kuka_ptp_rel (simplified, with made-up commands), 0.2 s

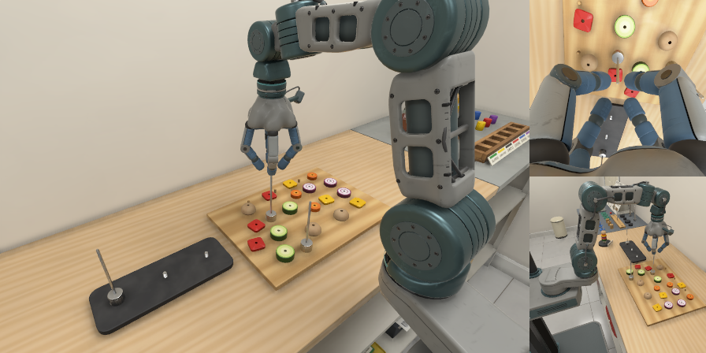R joints 16 -15 10 95 -1 74 -144, 587 -48 181, 0 0 -100, -81 58 0, 30, tips 0 -24 157, 24 0 157, 0 24 157, -24 0 157. Torso joints 582. Base. Camera 115 343 516, 67 -53 -52, -62 -78 -1

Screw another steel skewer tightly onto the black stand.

PTP_REL {A1 0.23, A2 -0.30, A3 0.64, A4 2.22, A5 0.07, A6 -2.85, A7 0.00}
GRIP(30.0)
